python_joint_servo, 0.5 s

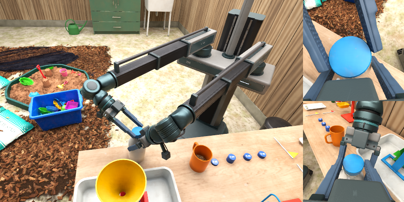R joints 9 228 230 59 -105 -99, 872 -106 986, -11 86 -49, 99 13 0, 48. L joints -9 213 236 34 -89 -89, 871 -99 905, -8 -55 -83, -99 14 0, 73. Torso joints 616. Camera 1245 174 1542, -65 -39 -65, -56 83 7
right.servo_j([0.164, 0.228, 0.230, 1.034, -1.826, -1.723])
right.gripper.move(0.048)
left.servo_j([-0.164, 0.213, 0.236, 0.585, -1.556, -1.558])
left.gripper.move(0.073)
torso.move(0.616)

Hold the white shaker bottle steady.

right.servo_j([0.156, 0.227, 0.229, 0.999, -1.812, -1.730])
right.gripper.move(0.008)
left.servo_j([-0.164, 0.213, 0.236, 0.584, -1.557, -1.557])
left.gripper.move(0.063)
